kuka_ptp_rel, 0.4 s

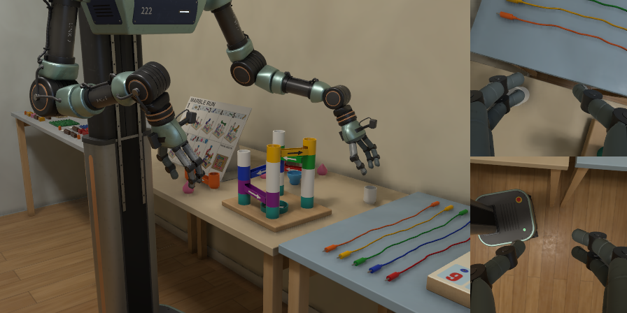R joints -17 6 122 27 -100 15, 333 -175 235, 6 35 -94, 99 -12 1, 55, tips 0 -37 146, 12 35 147, -12 36 146. L joints 2 27 77 27 -52 83, 524 442 146, 47 6 -88, -1 -100 -7, 58, tips 0 38 145, 12 -37 146, -12 -37 146. Torso joints 886. Base. Camera 1064 -935 566, -59 77 -26, 79 61 -1

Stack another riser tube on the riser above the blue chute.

R: PTP_REL {A1 0.01, A2 0.04, A3 -0.03, A4 0.05, A5 0.02, A6 0.02}
R: GRIP(56.0)
L: PTP_REL {A1 2.25, A2 0.42, A3 -13.03, A4 -3.56, A5 10.03, A6 17.31}
L: GRIP(57.8)
